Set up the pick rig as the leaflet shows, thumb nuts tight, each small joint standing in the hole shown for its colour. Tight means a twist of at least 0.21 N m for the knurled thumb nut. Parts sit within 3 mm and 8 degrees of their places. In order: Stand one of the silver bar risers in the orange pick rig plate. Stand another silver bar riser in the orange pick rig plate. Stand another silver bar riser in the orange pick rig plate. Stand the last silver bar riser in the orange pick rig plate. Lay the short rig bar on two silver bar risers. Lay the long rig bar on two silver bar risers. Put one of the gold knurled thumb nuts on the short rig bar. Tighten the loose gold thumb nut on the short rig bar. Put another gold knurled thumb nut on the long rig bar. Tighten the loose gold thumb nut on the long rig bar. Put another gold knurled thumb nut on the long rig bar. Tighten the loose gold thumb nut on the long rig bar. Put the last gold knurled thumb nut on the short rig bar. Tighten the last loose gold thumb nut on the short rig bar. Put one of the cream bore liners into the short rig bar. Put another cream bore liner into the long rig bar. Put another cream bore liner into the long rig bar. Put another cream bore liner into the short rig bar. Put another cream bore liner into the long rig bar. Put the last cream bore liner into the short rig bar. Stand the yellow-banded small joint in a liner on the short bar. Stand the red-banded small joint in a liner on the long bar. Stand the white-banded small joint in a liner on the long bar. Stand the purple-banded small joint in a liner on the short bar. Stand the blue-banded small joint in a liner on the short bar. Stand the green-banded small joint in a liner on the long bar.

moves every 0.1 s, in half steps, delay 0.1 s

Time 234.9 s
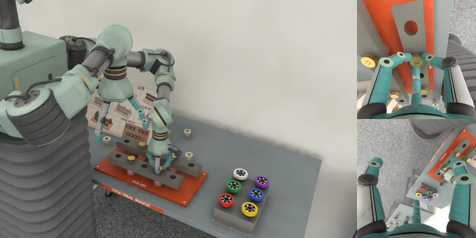C531 R463632457500600500545500589142t500418647i571541647m429541647e435590395 L493720518500600500468500405023t500520646i517490646m483490646e488633582

L496494498500600500500
L497494500500552500500
Lt500491496i486509492m513507493
Lt500489495i484510491m515508492
Lt500490496i486509492m513507493
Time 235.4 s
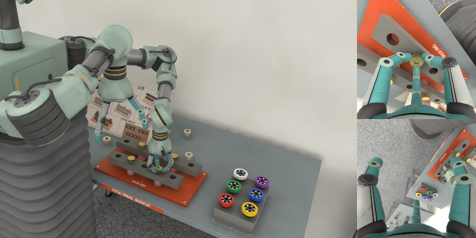C531 R463632457500600500545500589142t500418647i571541647m429541647e435591395 L493720518500600500430500429024t500520646i517490646m483490646e489630581

Lt500493497i489508494m511505495
hold
L496494498
L496492498t500492497
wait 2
L496494498500550500500t500490495i486509492m514507493
L496494498500600500500t500488495i484510491m515508492
L496494498500642500500t500488494i483511490m516508491
L496492498500650500500
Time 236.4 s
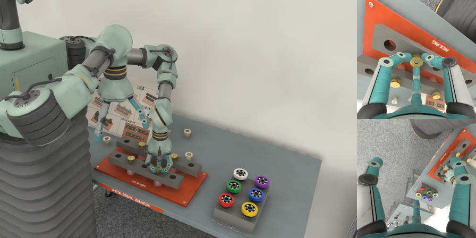C531 R463632457500600500545500589142t500418647i571541647m429541647e435591395 L493720518500600500406500466024t500520646i517490646m483490646e491628580

L496492498500650500500
L496492498500650500500t500492496i487508493m513506494
L496492498500650500500t500497499i496503498m504502498e517456471
L496492498500634500500t500501500i501500500m499500500e516460470
L497492500500552500500t500502500i502499500m498499500
